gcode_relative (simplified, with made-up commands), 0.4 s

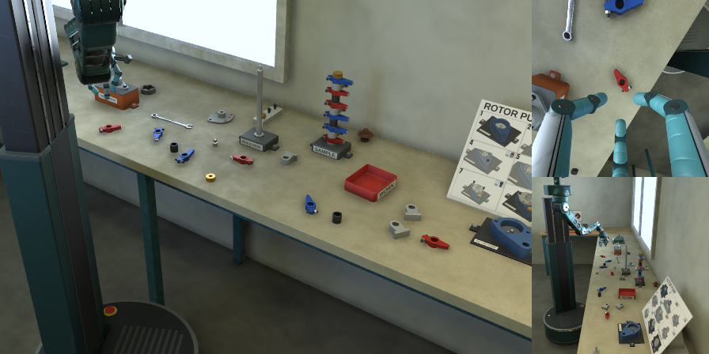R -115 495 146, 0 0 -100, -57 -82 0, 46, tips 0 -31 153, 27 15 152, -27 16 153. Base. Camera 596 -1373 1037, -8 84 -53, 99 10 2

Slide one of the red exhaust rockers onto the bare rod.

G91 G1 X-0.1 Y0.2 Z-8.3 A0.0 B0.0 C0.0 S46.0
